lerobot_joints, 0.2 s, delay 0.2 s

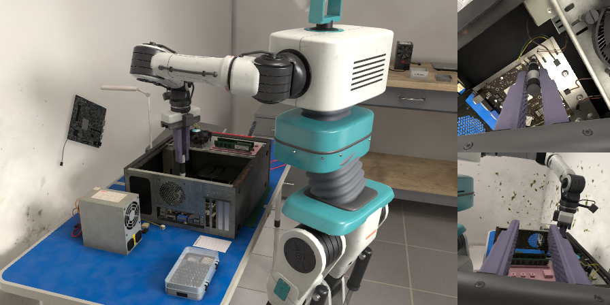R joints 72 57 -93 63 -3 96 -111, 448 -224 354, -23 97 1, 97 23 0, 42. L joints 93 25 -113 87 -85 68 59, 495 123 159, 0 0 -100, -2 -100 0, 17. Torso joints 392. Base. Camera -555 1032 739, 63 -68 -38, -73 -68 1
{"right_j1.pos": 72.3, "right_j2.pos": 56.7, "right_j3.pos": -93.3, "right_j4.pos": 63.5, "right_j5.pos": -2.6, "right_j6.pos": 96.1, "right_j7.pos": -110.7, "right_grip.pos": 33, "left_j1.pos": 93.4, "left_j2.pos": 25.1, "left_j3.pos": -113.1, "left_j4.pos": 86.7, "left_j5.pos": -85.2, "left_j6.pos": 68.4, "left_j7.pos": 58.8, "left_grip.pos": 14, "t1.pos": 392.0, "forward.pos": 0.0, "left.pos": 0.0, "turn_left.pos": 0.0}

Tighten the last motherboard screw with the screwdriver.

{"right_j1.pos": 73.2, "right_j2.pos": 57.2, "right_j3.pos": -93.7, "right_j4.pos": 64.2, "right_j5.pos": -2.3, "right_j6.pos": 95.9, "right_j7.pos": -110.1, "right_grip.pos": 33, "left_j1.pos": 96.7, "left_j2.pos": 24.5, "left_j3.pos": -116.7, "left_j4.pos": 87.7, "left_j5.pos": -82.4, "left_j6.pos": 66.3, "left_j7.pos": 108.2, "left_grip.pos": 0, "t1.pos": 384.6, "forward.pos": -0.1, "left.pos": 0.0, "turn_left.pos": 0.0}
